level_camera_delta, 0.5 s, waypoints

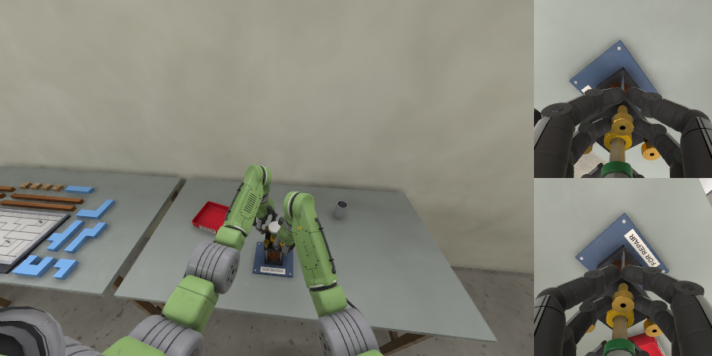R 71 669 393, -8 99 8, -70 0 -72, 1, tips 19 -10 144, 18 7 143, -18 18 146, -18 -18 146. L -9 670 485, 9 99 -7, 69 -1 72, 0, tips 18 10 144, 18 -6 142, -18 -18 146, -18 18 146. Base. Camera 845, 0 64 76, 100 0 0

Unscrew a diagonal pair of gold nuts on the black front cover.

R503500504500467500525t500488503i500516504m500505500r500495500 L497499496500468500526t500512503i500484504m500495500r500504500 B500500500
